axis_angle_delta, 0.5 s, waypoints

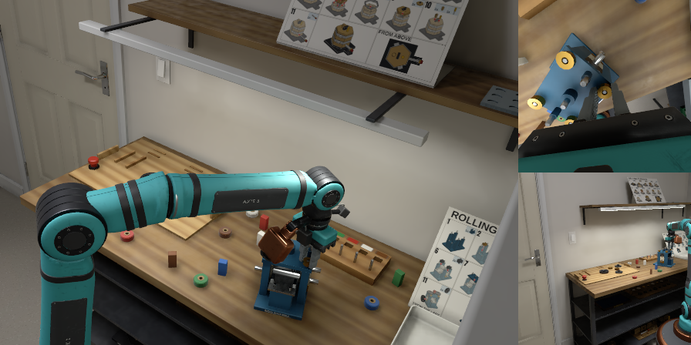R 608 -283 164, 0 0 -100, -13 -99 0, 24. Base. Camera -253 -735 1014, 68 51 -53, 64 -77 9

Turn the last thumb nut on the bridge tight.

position: 0.0 0.0 0.0; rotation: 0.00 0.00 1.00 35.3; gripper: 3.9
base: 0.0 0.0 0.0
